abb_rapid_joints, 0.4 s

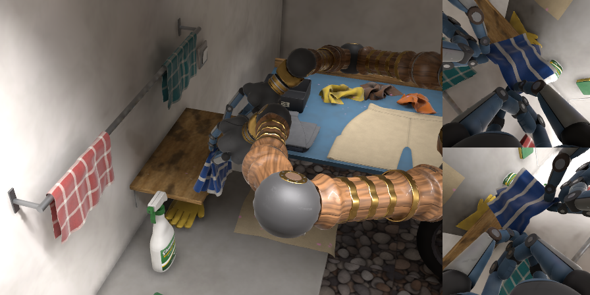R joints 47 71 -76 131 49 -82 68, 688 -57 1299, 62 34 -70, 75 0 66, 0, tips 0 -3 174, -25 0 111, 8 12 180, 18 0 144. L joints 49 106 -96 131 54 -52 93, 688 59 1302, 62 -34 -70, -75 0 -66, 0, tips 0 5 175, -27 0 110, 5 -14 183, 12 0 139. Torso joints 506. Base. Camera 279 1205 2206, 27 -76 -59, -95 -32 -1
T_ROB_R: MoveAbsJ [46.9,71.2,-76.5,130.7,49.3,-81.9,68.2], vmax, fine, tool0;
T_ROB_R: g_MoveTo 0.0;
T_ROB_R: Set_thumb [0.0,-3.3,173.6];
T_ROB_R: Set_index [-25.2,0.0,111.0];
T_ROB_R: Set_middle [8.1,12.5,180.2];
T_ROB_R: Set_ring [17.7,0.1,144.2];
T_ROB_L: MoveAbsJ [49.5,106.3,-96.1,130.8,54.1,-51.6,92.6], vmax, fine, tool0;
T_ROB_L: g_MoveTo 0.0;
T_ROB_L: Set_thumb [0.0,5.0,175.2];
T_ROB_L: Set_index [-26.9,-0.1,109.9];
T_ROB_L: Set_middle [4.9,-13.6,182.7];
T_ROB_L: Set_ring [12.3,0.2,139.5];
Set_torso [506.0];
Set_base [0.0,0.0,0.0];

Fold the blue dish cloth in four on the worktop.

T_ROB_R: Set_thumb [0.0,-1.7,172.6];
T_ROB_R: Set_index [-26.1,0.0,114.3];
T_ROB_R: Set_middle [6.9,8.6,178.4];
T_ROB_R: Set_ring [25.7,0.1,133.9];
T_ROB_L: g_MoveTo 0.4;
T_ROB_L: Set_thumb [0.0,1.5,172.3];
T_ROB_L: Set_index [-26.2,-0.2,114.3];
T_ROB_L: Set_middle [4.6,-8.5,179.4];
T_ROB_L: Set_ring [17.8,0.2,128.9];
Set_base [0.0,0.2,0.0];
